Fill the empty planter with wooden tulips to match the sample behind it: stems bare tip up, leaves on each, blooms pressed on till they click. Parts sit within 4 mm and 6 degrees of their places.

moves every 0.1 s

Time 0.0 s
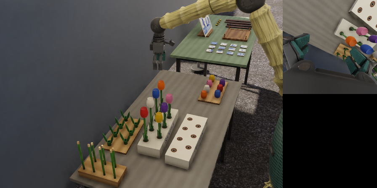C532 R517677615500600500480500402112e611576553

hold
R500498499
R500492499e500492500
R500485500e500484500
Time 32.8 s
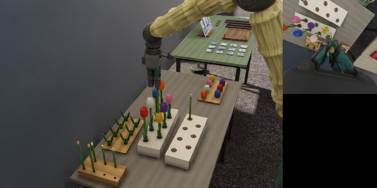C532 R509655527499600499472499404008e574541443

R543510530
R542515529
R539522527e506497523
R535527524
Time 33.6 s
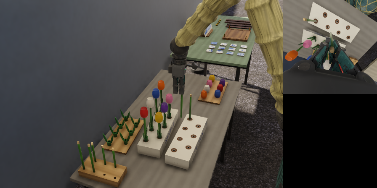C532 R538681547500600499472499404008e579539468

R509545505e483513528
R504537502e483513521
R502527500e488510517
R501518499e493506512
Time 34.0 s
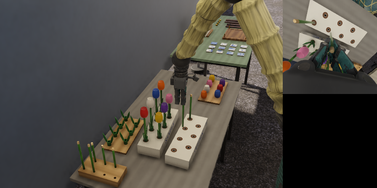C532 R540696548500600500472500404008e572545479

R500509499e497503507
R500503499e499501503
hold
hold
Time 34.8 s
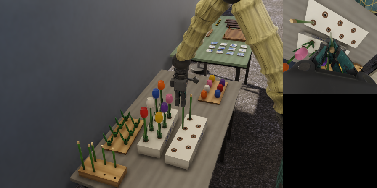C532 R540698548500600500472500404008e571546481

hold
R500500500
hold
hold
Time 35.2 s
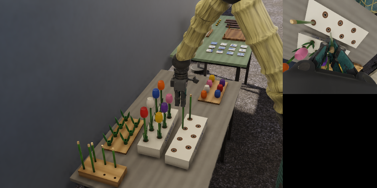C532 R539698548500600500472500404008e571546481

hold
hold
hold
hold
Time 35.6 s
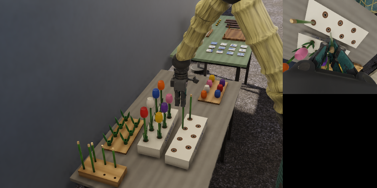C532 R539698548500600500472500404008e571546481

R502500501
R504500503
R504501504
R504501503
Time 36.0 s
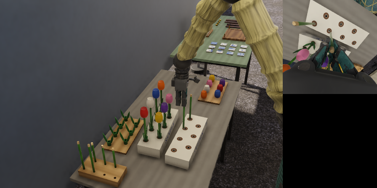C532 R541698549500600500472500404008e572546482

R504501503
R504501503
R504502503
R504502503
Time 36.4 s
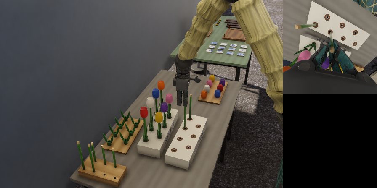C532 R543699551500600500472500404008e573546484

R503503502
R501504501
R500505500
R500505499
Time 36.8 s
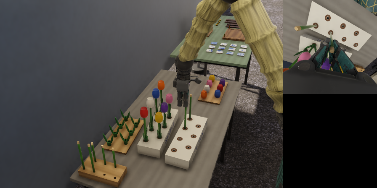C532 R543701551500600500472500404008e572547486

R501505499
R501505499
R500506500
R500506500
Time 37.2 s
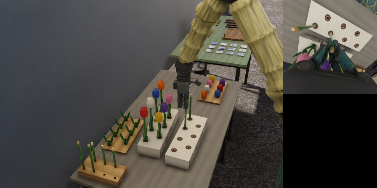C532 R543704551500600500472500404008e572548488

R500505500
R500505499
R500505499
R500505499
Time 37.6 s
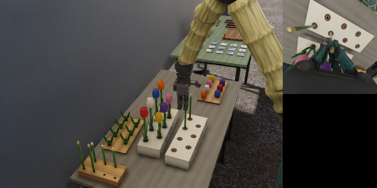C532 R543706551500600500472500404008e571549490

R500505500
R501505500
R501505499
R500505499
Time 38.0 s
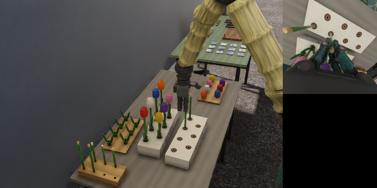C532 R543709551500600500472500404008e570550492

R500505500
R500503500
hold
hold
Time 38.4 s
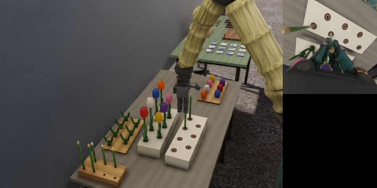C532 R543710552500600500472500404008e570551493

hold
hold
R500499499
hold
hold
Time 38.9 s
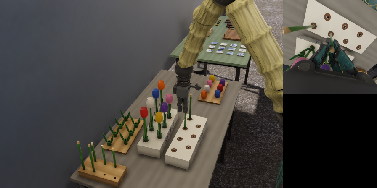C532 R543710551500600500472500404008e570550493

R500500499
R500500499500500500516
hold
hold
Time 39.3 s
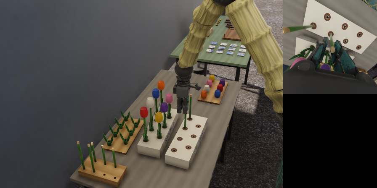C532 R543710551500600500472500404025e569550493

hold
hold
hold
hold
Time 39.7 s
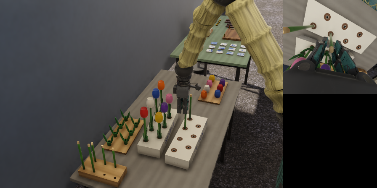C532 R543710551500600500472500404024e570550493

R500492499
R500483500
R501472499
R500466499
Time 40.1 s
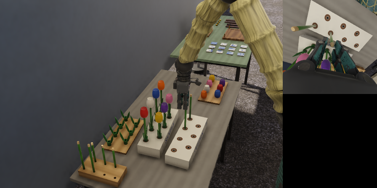C532 R543701551500600500472500404024e572547488

R496463497
R491464495e504490467
R481469489e497495465
R470475482e492498467
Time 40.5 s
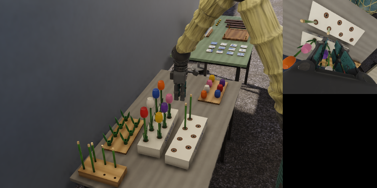C532 R539688549500600500472500404024e575543475

R461482477e487502470
R455486474e484505471
R453490473e483507473
R452492472500500500500e482508476
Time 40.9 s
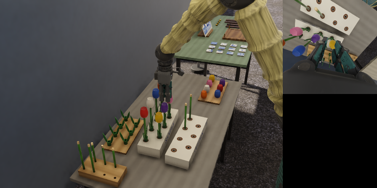C532 R520681538500600500472500404024e568544461

R452495472e482510478
R452497473e482512479
R453498473e481513480
R453498472
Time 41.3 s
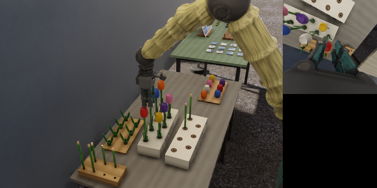C532 R497680525501600500472501404024e559550451

R452499472
R453500472
R452500473
R452501473e479519484
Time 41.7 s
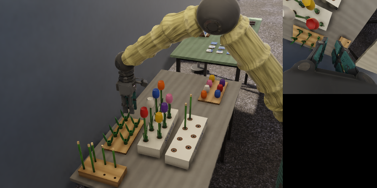C532 R476679513501600500472501404024e551556444

R453502473
R452503472
R452504473
R453505473e479523490
